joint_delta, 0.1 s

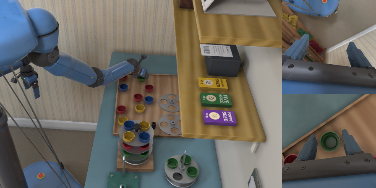R joints -10 37 42 11 -38 163, 763 -72 891, 63 23 -75, 35 -94 1, 62. L joints -5 -43 139 0 -95 5, 181 207 906, 1 0 -100, 0 100 0, 94. Torso joints 761. Base. Camera -373 -1149 2085, 55 52 -65, 71 -70 5

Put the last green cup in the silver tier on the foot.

R500509469506523492500 B500500500
